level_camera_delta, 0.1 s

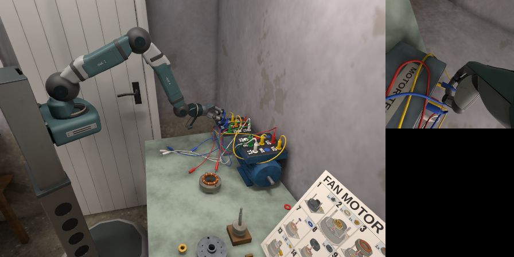R 151 517 1034, 90 31 -31, 35 -7 94, 0, tips 18 37 106, 18 58 107, 7 45 63. Base. Camera 657, -2 49 87, 100 3 0

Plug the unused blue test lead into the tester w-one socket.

R500504500500500500500t502521486i504481488m500500500 B500500500
